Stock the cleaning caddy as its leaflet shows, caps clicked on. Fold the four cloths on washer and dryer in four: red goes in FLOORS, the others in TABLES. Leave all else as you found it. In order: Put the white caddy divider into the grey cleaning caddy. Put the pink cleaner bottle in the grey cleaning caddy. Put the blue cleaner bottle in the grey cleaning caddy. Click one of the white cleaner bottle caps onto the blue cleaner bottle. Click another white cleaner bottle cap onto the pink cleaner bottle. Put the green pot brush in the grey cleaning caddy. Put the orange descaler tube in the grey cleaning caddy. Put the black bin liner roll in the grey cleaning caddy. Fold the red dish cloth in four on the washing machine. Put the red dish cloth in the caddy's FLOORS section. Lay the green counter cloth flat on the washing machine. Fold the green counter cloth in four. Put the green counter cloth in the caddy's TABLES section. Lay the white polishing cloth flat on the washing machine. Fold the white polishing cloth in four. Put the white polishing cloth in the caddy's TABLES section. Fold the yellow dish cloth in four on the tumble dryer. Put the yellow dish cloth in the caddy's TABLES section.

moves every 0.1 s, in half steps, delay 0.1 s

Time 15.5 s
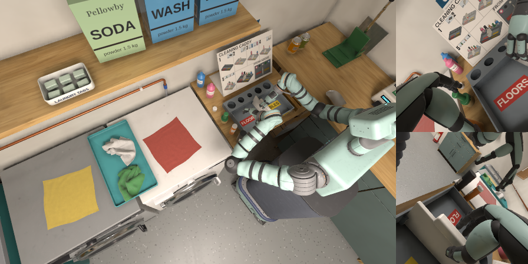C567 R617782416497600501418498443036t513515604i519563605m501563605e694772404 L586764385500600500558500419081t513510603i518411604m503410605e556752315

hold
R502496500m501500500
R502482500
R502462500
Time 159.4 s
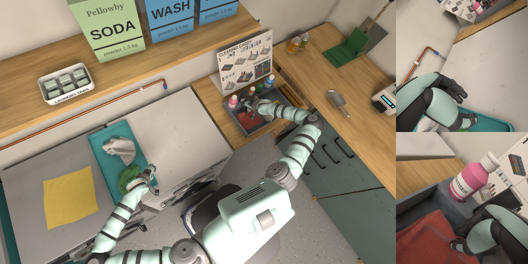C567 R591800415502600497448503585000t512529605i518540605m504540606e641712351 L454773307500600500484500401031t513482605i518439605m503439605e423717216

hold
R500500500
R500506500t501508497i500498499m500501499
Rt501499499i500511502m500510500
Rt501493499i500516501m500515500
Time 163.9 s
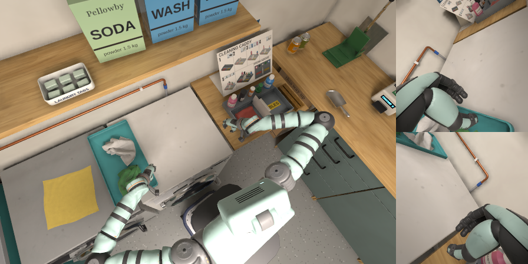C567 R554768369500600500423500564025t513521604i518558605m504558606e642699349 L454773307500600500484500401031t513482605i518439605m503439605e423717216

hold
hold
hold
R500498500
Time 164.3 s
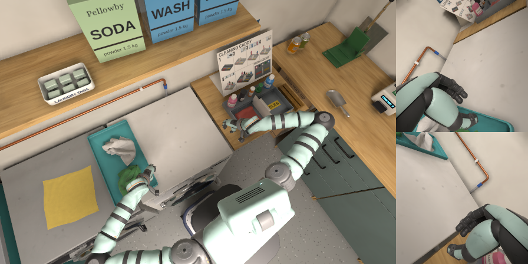C567 R554768369500600500423500563025t513521604i518558605m504558606e642699348 L454773307500600500484500401031t513482605i518439605m503439605e423717216

hold
hold
hold
B500504500
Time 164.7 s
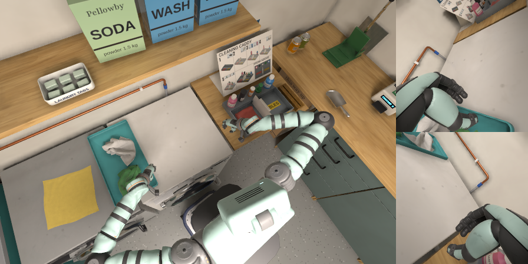C567 R554768369500600500423500563025t513521604i518558605m504558606e642699348 L454773307500600500484500401031t513482605i518439605m503439605e423717216

B501515499
B502530498
B504543497
B504551496
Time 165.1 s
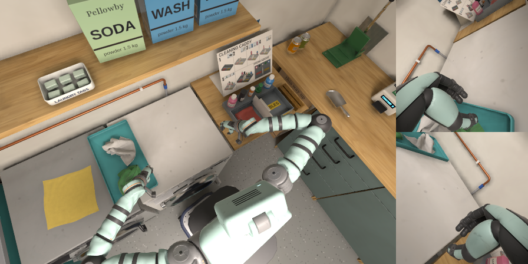C567 R548768365499600499423500564025t513521604i518558605m504558606e637699345 L449772304499600500484500401031t513482605i518439605m503439605e418717213

B504554496
B504552497
B504544497
B503532498
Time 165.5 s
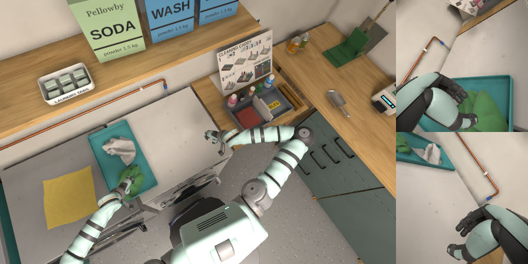C567 R527767351500600500424500565025t513521604i518558605m504558606e619699332 L426773290500600501483501402031t513482605i518439605m503439605e398717202

B501516499
hold
hold
hold
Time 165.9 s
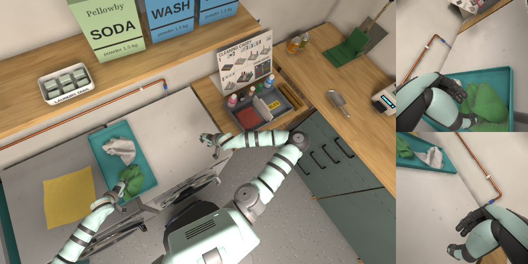C567 R523768348500600500424500565025t513521604i518558605m504558606e612699326 L423773288500600500482500402031t513482605i518439605m503439605e390717199

hold
hold
hold
hold
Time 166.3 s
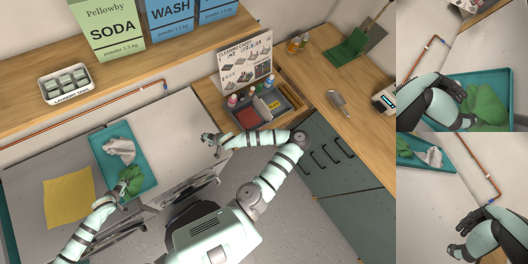C567 R524768348500600500424500565025t513521604i518558605m504558606e612699327 L423773288500600500482500402031t513482605i518439605m503439605e390717198

hold
hold
R497498496t500499500i500501500m500501499 L499496496
R469500486500502500500t500496500i500504500m500504499 L480492481500506500500t500501500i500499500m500499500
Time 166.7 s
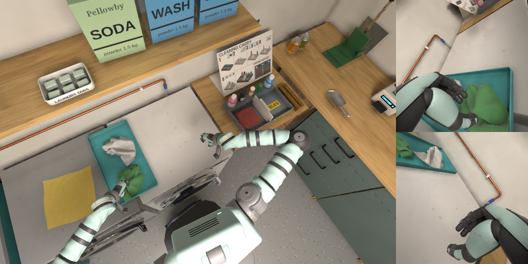C567 R524768348500600500424500565025t513521604i518558605m504558606e612699326 L423773288500600500482500402031t513482605i518439605m503439605e390717198

R440502473500504500500m500504500 L461486465500512500500
R426502468500506500500 L453484456500512500500
R424502468500506500500 L453484456500512500500
R426502468500504500500 L453484458500512500500
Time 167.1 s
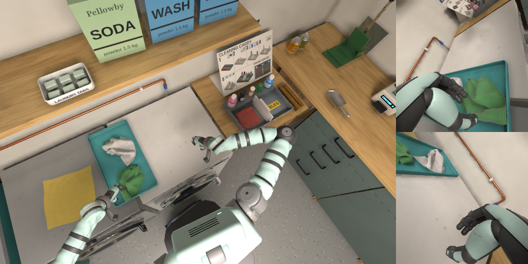C567 R511769343500600500426500567032t513517604i518562605m504561605e603707335 L415770281500600500475500403032t513483605i518438605m503438605e391712190

R428502467502504500500 L455484458500514500500
R428504467502506500500 L455484458500514500500
R429504469500506502500 L455484458500512500500
R429502469500504502500 L455484458498512500500
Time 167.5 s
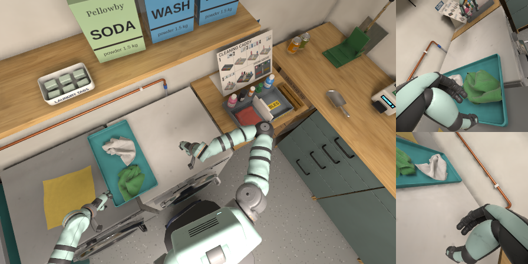C567 R494770336500600500429500570033t513517604i518562605m504562605e584716344 L404767272500600501465501406032t513483605i518438605m503438605e394707181

R429502469500504500500 L460484461498512500500
R429502469500504500500e405512506 L477490476500508500500
R429504469500506502500
R431504469500506502500 L502498500
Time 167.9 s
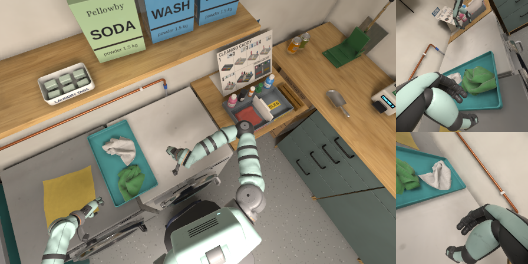C567 R478771330501600500431500573033t513517604i518562605m504562605e563720347 L397765266500600501459501409032t513483605i518438605m503438605e396704176

R431502469500504502500
R431502469500504502500
R433504470500504502500
R442508473500504502500
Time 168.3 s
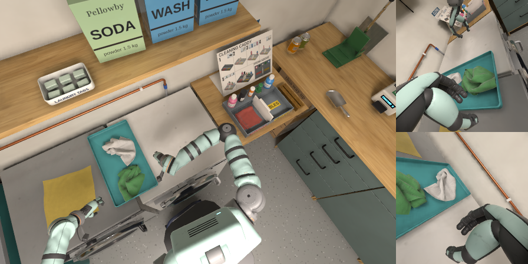C567 R461773323500600500434500575033t513517604i518562605m504562605e544723344 L397765266500600500459500409032t513483605i518438605m503438605e396704176

R452514475500504502500
R459518479500506502500 L504496499
R459518479
R457516478500504502500
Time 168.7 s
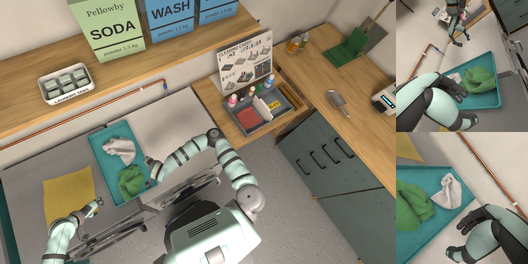C567 R450777318500600500437500578033t513517604i518562605m504562605e530726339 L397765266500600500459500409032t513483605i518438605m503438605e396704176

R457516478502504502500
R459516477502504502500
R459516477500504502500
R457516478500504502500
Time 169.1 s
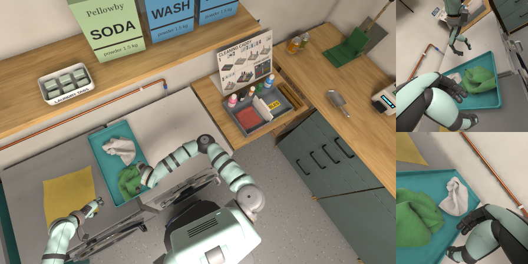C567 R440781313500600501440499580033t513517604i518562605m504562605e520729333 L397765266500600500459500409032t513483605i518438605m503438605e396704176

R462516481500504502500
R479508488
R495500495
hold
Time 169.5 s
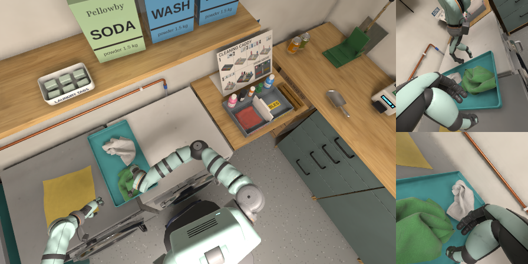C567 R433784310500600501442499581033t513517604i518562605m504562605e513731327 L397765266500600500459500409032t513483605i518438605m503438605e396704176

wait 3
R504496499
hold
hold
R504528499t500502500i500498500m500498500
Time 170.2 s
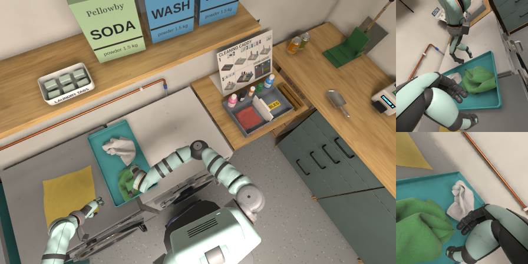C567 R433784310499600501442498581033t513517604i518562605m504562605e513731327 L397765266500600500459500409032t513483605i518438605m503438605e396704176

R504560497t500503500m500499500
R504570497t500502500m500498500e497534484
R504566497t500502500i500499500
R504550497t500506499i500496499m500497499
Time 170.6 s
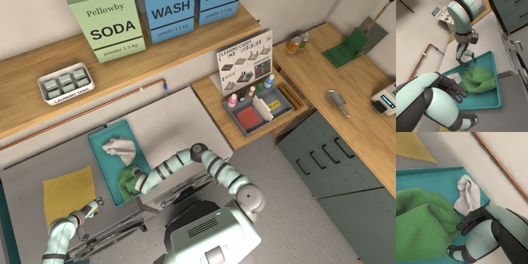C567 R433795310499600501442499581029t513519604i518560605m504560605e513737324 L397765266500600500459500409032t513483605i518438605m503438605e396704176

R504532499t500501500i500499500m500499500
R504520499t500499500m500501500
R502510500t500497501i500502501
R502504500m500501500
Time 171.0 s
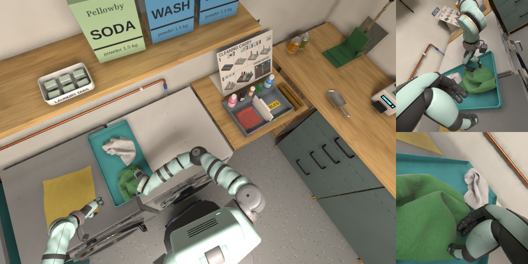C567 R433804309499600501441498581025t513521604i518558605m504559605e513741322 L397765266500600500459500409032t513483605i518438605m503438605e396704176

hold
Rt500498501
Rt500497501
Rt500501500i500496499m500497500
Rt500504500i500494500m500495500
